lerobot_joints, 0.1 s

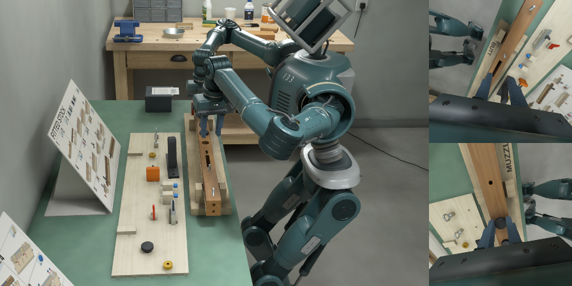R joints 105 48 -100 122 -81 86 -17, 371 -167 981, 0 0 -100, -100 0 0, 24. L joints 105 56 -80 120 -71 97 -8, 369 193 1082, 5 -11 -99, 97 26 2, 35. Torso joints 379. Base. Camera 489 1491 1733, -9 -88 -47, -100 8 3
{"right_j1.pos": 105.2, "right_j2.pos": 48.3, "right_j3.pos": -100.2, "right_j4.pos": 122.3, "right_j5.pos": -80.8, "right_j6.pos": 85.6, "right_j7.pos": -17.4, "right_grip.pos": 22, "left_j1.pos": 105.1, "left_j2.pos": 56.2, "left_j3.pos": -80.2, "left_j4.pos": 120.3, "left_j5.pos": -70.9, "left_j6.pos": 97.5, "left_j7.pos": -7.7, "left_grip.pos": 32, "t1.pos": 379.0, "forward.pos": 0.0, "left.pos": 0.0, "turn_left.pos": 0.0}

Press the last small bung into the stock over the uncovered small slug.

{"right_j1.pos": 104.3, "right_j2.pos": 48.3, "right_j3.pos": -100.8, "right_j4.pos": 122.3, "right_j5.pos": -81.8, "right_j6.pos": 84.9, "right_j7.pos": -17.4, "right_grip.pos": 1, "left_j1.pos": 105.1, "left_j2.pos": 56.1, "left_j3.pos": -80.3, "left_j4.pos": 120.1, "left_j5.pos": -70.9, "left_j6.pos": 97.5, "left_j7.pos": -7.8, "left_grip.pos": 32, "t1.pos": 378.7, "forward.pos": -0.1, "left.pos": 0.1, "turn_left.pos": 0.0}
